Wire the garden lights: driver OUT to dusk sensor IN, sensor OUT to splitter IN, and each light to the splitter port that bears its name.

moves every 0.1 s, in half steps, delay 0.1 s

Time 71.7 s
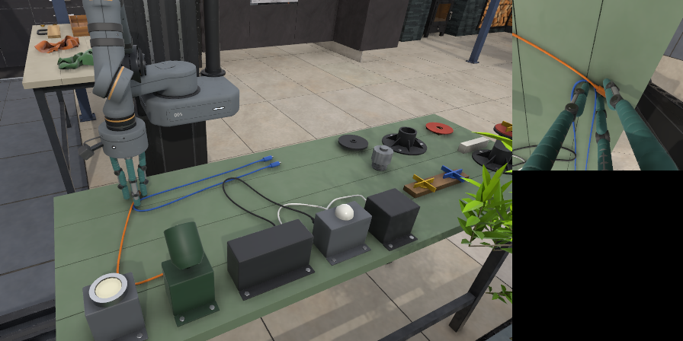C534 R429641428500600501401500511034e421516456

hold
R502502501
R502504501
R502504501
hold
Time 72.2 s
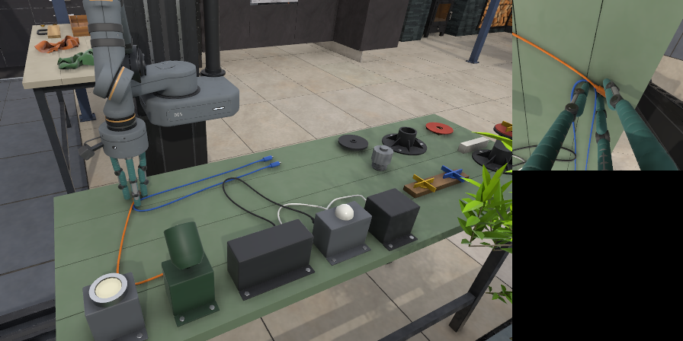C534 R429642428500600500401500511034e421516455

hold
R500500500500500500466
hold
hold
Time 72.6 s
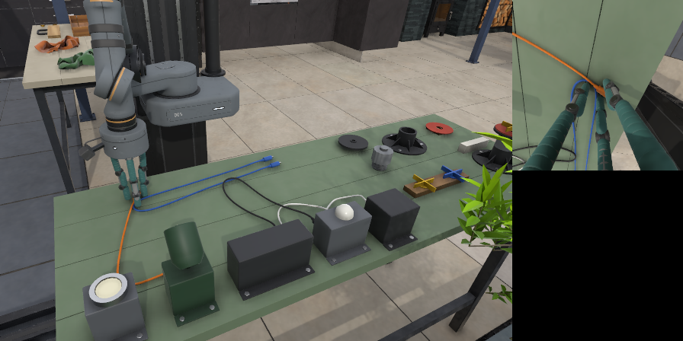C534 R429642428500600500401500511030e421516455

hold
hold
hold
hold
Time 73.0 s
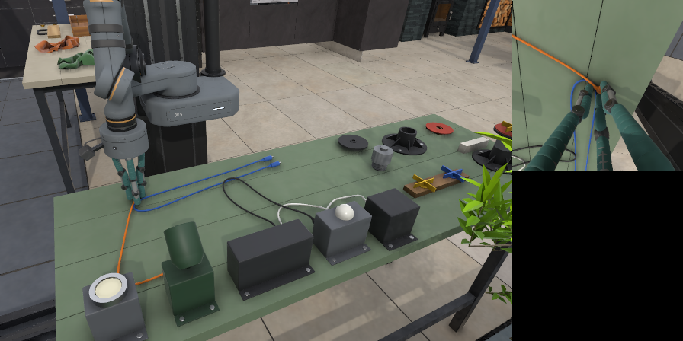C534 R429642428500600500401500511019e421516455

hold
hold
hold
R500484500
R505466497500504500500
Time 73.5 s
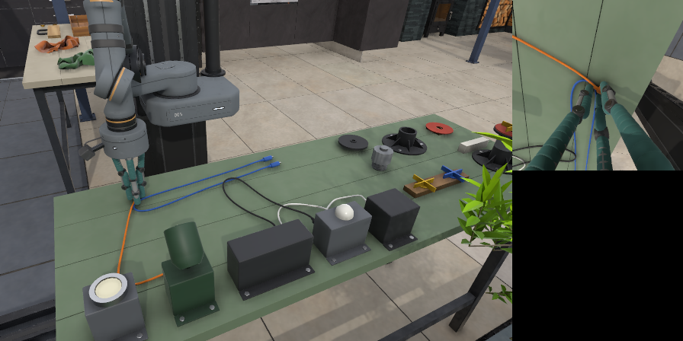C534 R429642428500600500401500511018e421516455

R523450486500526500500
R543444473500552500500
R557458463500572500500
R564480460500580500500
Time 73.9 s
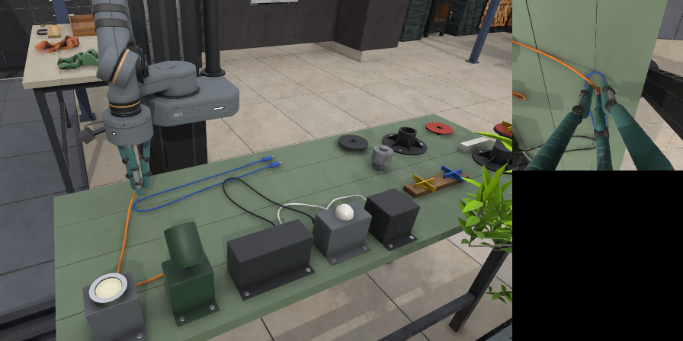C534 R436631424500600500407500538018e423512461

R564494460500584500500
R559498461500584500500
R556500464501584498500
R553500468499584498500
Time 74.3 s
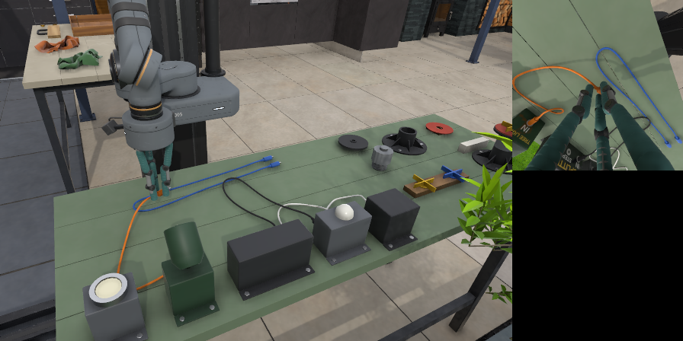C534 R449629416500600501448499586018e432513455

R551500467498586499500e532514476
R551500467500584500500
R551500469500584500500
R551500467498584499500
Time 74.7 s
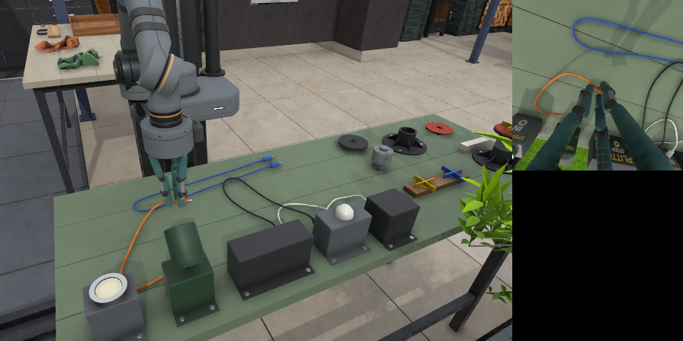C534 R461629409500600501511499599018e440516449

R554500466498584499500
R554500464500584500500
R557502461500586500500
R561506457498584499500
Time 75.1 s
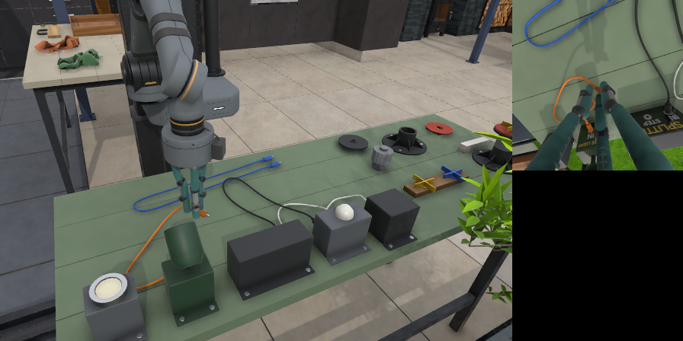C534 R473629401500600501569499573018e449519443

R562512454498578499500
R558516451498568499500
R543518459498544499500
R527516471498522499500
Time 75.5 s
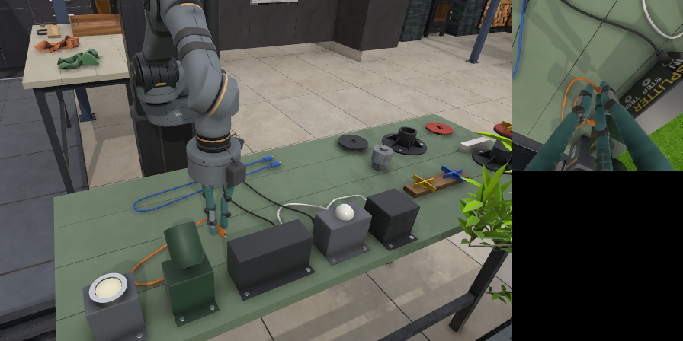C534 R486632391500600501597500526018e460526435

R512508487
hold
R500498500
hold
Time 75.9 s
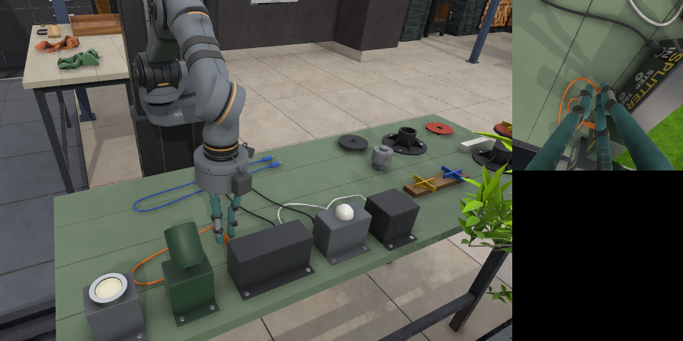C534 R489634388500600500598500520018e464529432

hold
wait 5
R507508498
R516514494498500499500
R520514487
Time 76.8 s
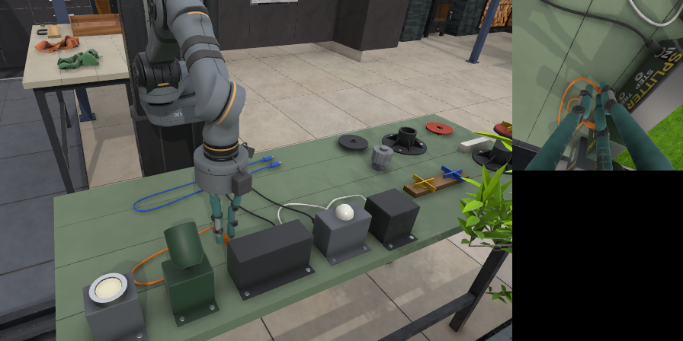C534 R489634388500600500598500521018e464530432

R519510485498500499500
R513504485
R506500485
R504500487499500498500
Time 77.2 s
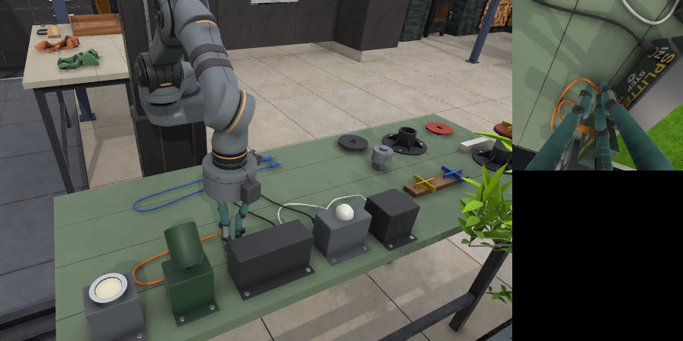C534 R493637385500600499598500520018e467533430

R506500487
R509500482
R514500475
R515500471496500499500
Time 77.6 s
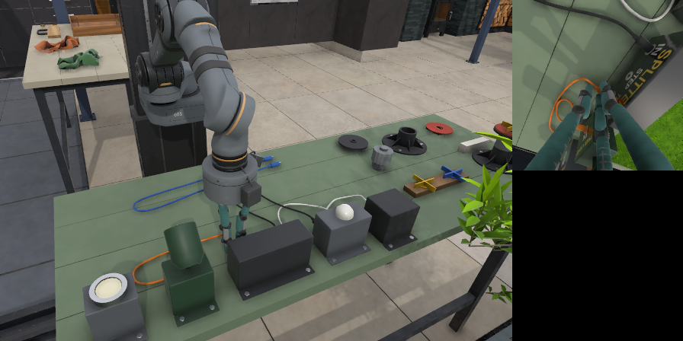C534 R494636384501600500598499520018e467534428

R515500469
R507502483
R500502500
R497500503
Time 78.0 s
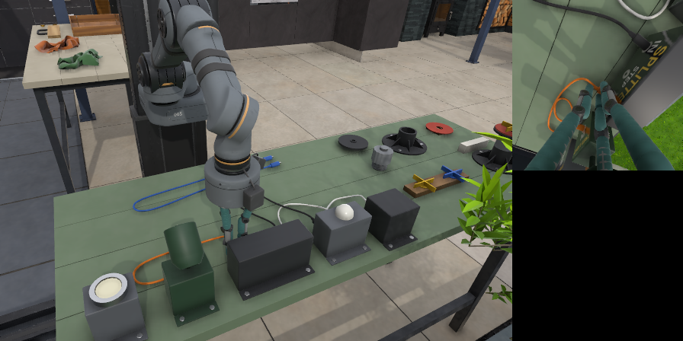C534 R494636383500600502598500519018e468536427

hold
hold
R499500504500500500510
R499500504500500500509
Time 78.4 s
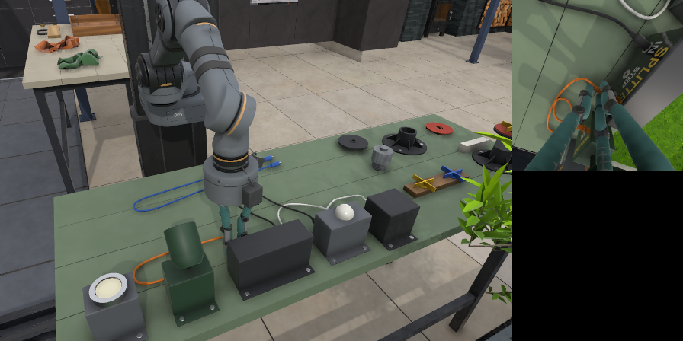C534 R494637383501600499598499520018e467534429

hold
hold
hold
hold
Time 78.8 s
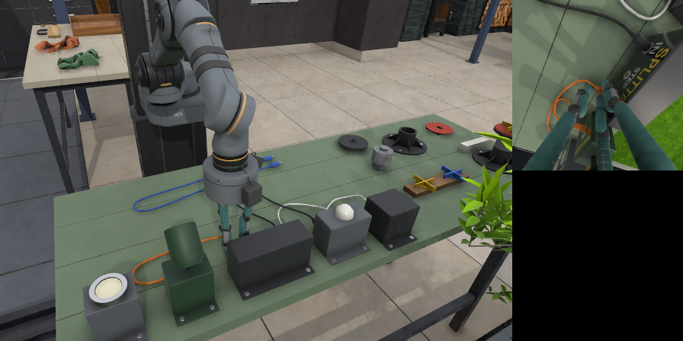C534 R494637383501600499598499520027e467533429

R495488509
R489476524500498500500
R482466553500490500500
R483462580502480501500
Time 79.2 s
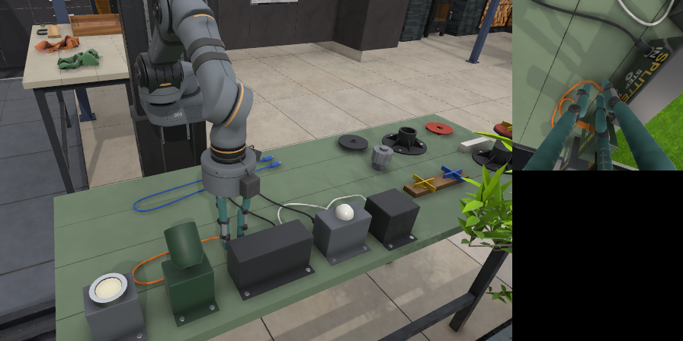C534 R492633387501600498598499522027e466531431

R507474604501460502500
R536490619501442502500
R553500624501430502500e514474565
R556502621502422501500
